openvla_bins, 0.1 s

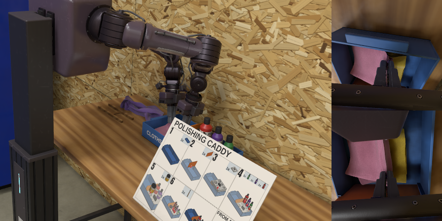R 76 73 1842, -26 90 36, 78 -2 63, 2. L 23 42 1905, -5 100 8, 78 -2 62, 3. Base. Camera 846, 8 -92 -39

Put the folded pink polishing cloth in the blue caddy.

132 128 131 127 128 129 6 132 128 131 127 127 128 3 128 128 128
